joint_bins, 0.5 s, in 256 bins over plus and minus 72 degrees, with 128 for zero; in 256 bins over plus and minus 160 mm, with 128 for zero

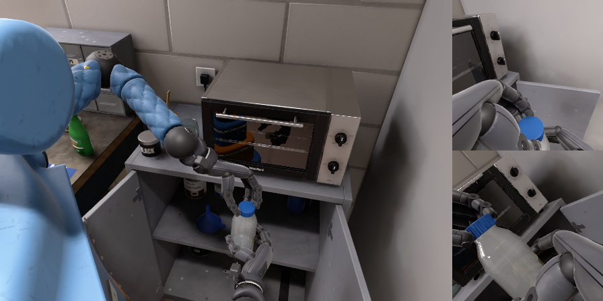R joints 14 13 -45 95 -144 14 -115, 459 91 910, 5 98 -19, 100 -6 -1, 55, tips 17 11 123, 27 82 125, 6 83 126, -16 84 121. L joints 101 48 -114 128 37 -46 115, 463 88 1017, 0 -51 -86, -100 0 0, 32, tips 16 -23 123, 26 -72 125, 6 -71 124, -14 -66 121. Torso joints 406. Camera 154 -334 1574, 41 69 -60, 86 -52 0

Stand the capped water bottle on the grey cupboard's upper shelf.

128 128 128 128 128 128 128 187 128 118 128 129 137 128 128 136 127 127 136 128 128 128 128 128 128 128 128 45 128 126 127 128 129 128 128 128 128 128 128 128 128
